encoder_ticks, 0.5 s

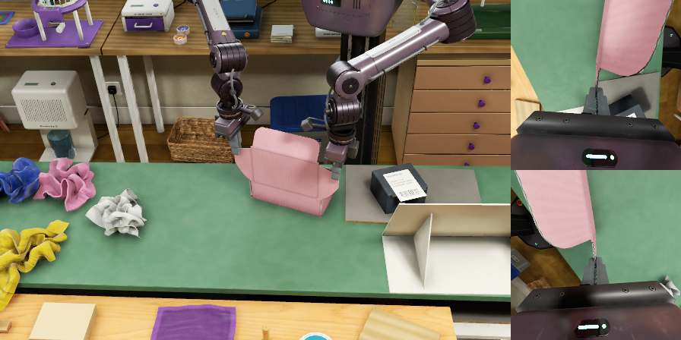R joints 95 25 -112 75 -70 12 53, 565 -144 171, -1 5 -100, 100 -5 -2, 2. L joints 98 26 -115 77 -68 13 58, 559 146 172, -1 -6 -100, -100 -8 2, 2. Torso joints 820. Base. Camera 1692 515 1203, -67 -36 -65, -43 90 -5
3132,2333,775,2896,1250,2185,2656,2,3157,2340,739,2930,1278,2201,2702,2,820,0,0,2048

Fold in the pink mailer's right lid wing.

3103,2382,835,3008,1231,2090,3093,0,3125,2390,806,3037,1251,2097,3138,0,821,0,0,2048
